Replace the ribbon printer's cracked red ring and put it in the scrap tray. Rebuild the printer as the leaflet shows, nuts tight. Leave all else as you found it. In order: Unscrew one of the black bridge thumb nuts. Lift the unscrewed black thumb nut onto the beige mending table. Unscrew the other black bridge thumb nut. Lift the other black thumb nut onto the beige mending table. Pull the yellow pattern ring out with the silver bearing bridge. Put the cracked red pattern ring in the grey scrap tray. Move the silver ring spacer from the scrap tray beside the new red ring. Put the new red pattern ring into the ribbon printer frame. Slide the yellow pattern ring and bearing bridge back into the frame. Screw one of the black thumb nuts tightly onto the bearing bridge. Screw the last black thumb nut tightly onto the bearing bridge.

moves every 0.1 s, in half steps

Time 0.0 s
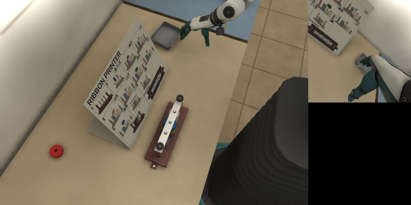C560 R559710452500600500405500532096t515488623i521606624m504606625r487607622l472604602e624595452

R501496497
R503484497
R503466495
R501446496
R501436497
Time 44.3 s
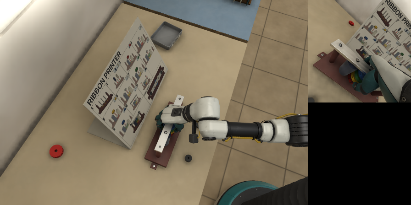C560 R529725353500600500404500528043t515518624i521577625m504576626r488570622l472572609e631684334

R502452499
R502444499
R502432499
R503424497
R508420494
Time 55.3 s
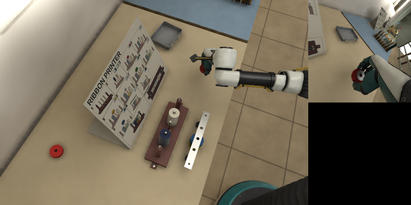C560 R570720423500600499501501600041t514519624i521575626m503576626r488569622l472571609e647671371

R521514532501522502500
R516508523502516499500
R509502511
Rt503526494
hold
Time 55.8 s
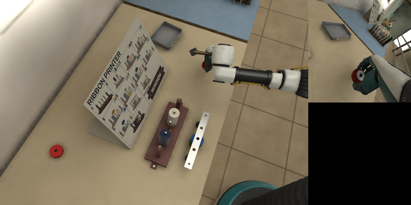C560 R573722428500600500513500599042t514518624i521575626m503576626r488569622l472571609e645670370

R503496497
hold
B500499501
B499496502
B498492504
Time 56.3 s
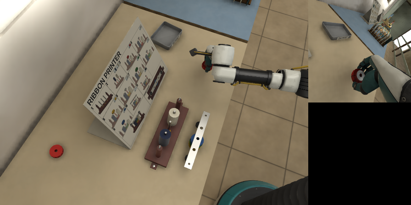C560 R573722428500600500513500599042t515518624i521575626m503575626r488569622l472571609e645670371

B497487506
B495483508
B494479511
B494475513
B493472514
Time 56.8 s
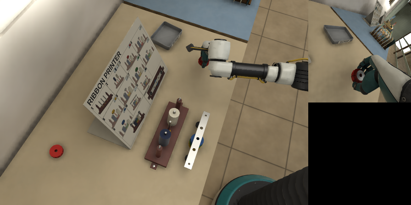C560 R569722435500600500509500600042t515518624i521575626m503575626r488569622l472571609e643670380

B492469515
B492466517
B491463519
B491461520
B490459520
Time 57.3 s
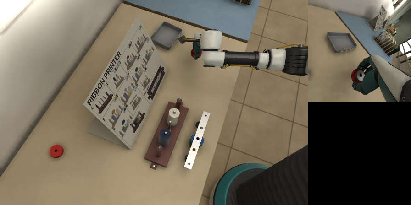C560 R562722445500600500503500600042t515518624i521575626m503575626r488569622l472571609e638670397

B490458521
B490458521
B490457521
B489457521
B489458521
